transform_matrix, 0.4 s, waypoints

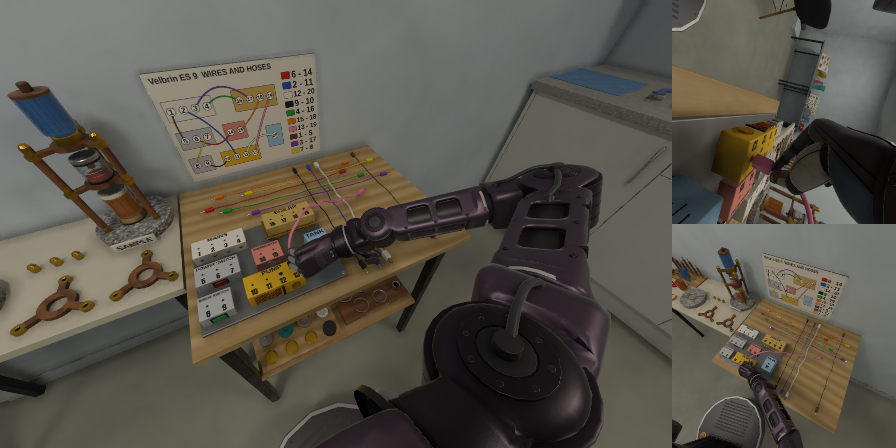R 411 -173 90, 82 25 -52, -29 96 0, 0, tips 12 29 105, 14 43 105, 6 38 53, -8 35 47, -18 34 43. Base. Head -39 47. Camera 110 -52 532, 54 -43 -73, -63 -78 0
matrix: -0.496 -0.294 0.817 0.411 -0.156 0.956 0.249 -0.173 -0.854 -0.003 -0.520 0.090; gripper: 0.000; thumb: 0.012 0.029 0.105; index: 0.014 0.043 0.105; middle: 0.006 0.038 0.053; ring: -0.008 0.035 0.047; little: -0.018 0.034 0.043
base: 0.000 0.000 0.000
head: -0.677 0.814

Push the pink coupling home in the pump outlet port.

matrix: -0.508 -0.295 0.809 0.409 -0.157 0.955 0.250 -0.174 -0.847 0.000 -0.531 0.077; thumb: 0.016 0.057 0.092; index: 0.020 0.016 0.091; middle: 0.006 0.037 0.053; ring: -0.008 0.036 0.047; little: -0.018 0.035 0.043
